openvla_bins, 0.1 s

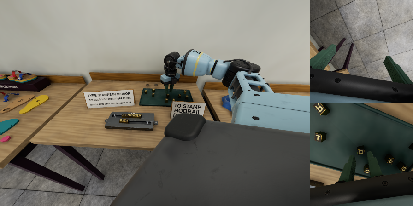R 92 -79 693, 0 74 67, 87 -33 37, 27. L -415 190 3, 0 75 66, -61 52 -60, 110. Base. Head -52 41. Camera 458, 0 -75 -66

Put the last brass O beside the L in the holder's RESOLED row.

128 130 130 128 129 129 63 128 128 128 128 128 128 255 128 128 128 128 128
